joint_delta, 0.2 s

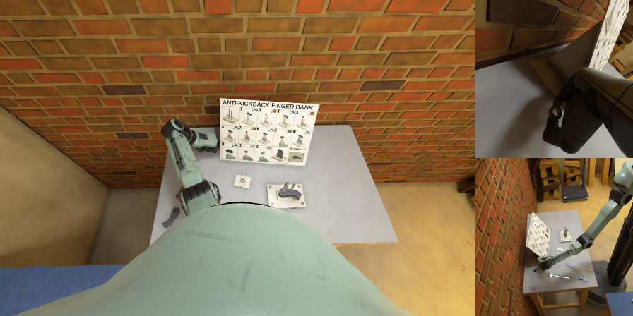R joints -29 33 55 -38 -92 98, 672 177 865, 4 0 -100, 36 -93 1, 8, tips 22 36 128, 24 74 130, 8 52 78, -13 50 70. Torso joints 743. Base. Camera 99 4 1709, 53 3 -85, 5 -100 0

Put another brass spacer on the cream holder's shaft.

R489490590496467412492t501507497i501494497m500501498r500501498
